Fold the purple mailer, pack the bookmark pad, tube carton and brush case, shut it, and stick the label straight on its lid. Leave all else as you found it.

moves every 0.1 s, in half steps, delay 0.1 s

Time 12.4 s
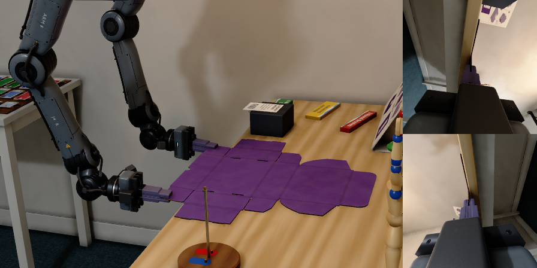C520 R470682628595510472490599504002e391593639 L501682707589510456509400496002e432592749

R488480498521500553500 L490478500521502555500e428424554
R489478496524498559500 L488478498524500559500e438426544
R487480496524496563500 L486478498524500563500
R491480495524496563500 L489478498522500563500
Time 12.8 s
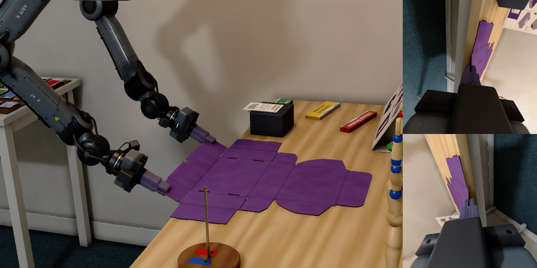C520 R468677627583551477452586519002e371580627 L499677707577551462548414481002e416577759

R495484495524496563500 L493480497522500563500
R499486494524496561500 L497484496522500563500
R505490493524496563500 L505488493522500563500
R511492492524498563500 L513490494522500563500
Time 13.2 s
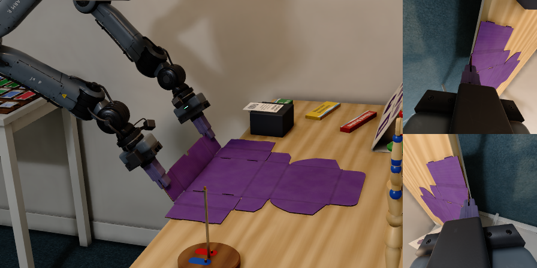C520 R468673626550586490420551531002e366575621 L498673706545586475581449470002e411571759

R517496491524498563500e567564524 L521494493523502565500
R520500489525498565500e597576578 L523498490525500567500
R522506488525500565500 L525500490525500567500
R521508491525502565500 L525504492525500565500
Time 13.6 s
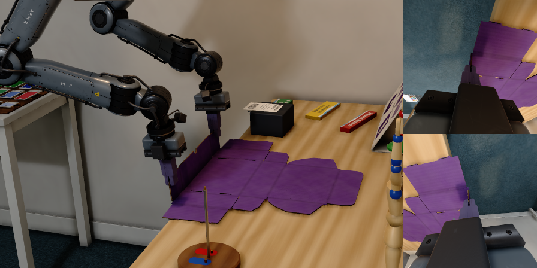C520 R472671624505600507406502535002e380588627 L502672704499600491594498465002e424587752

R521512493524502563500 L527508494524500563500
R521514493524502559500 L525510494524498561500
R519516493521502555500 L523512494521498555500
R514512496512502537500 L514508498514500534500e569516449
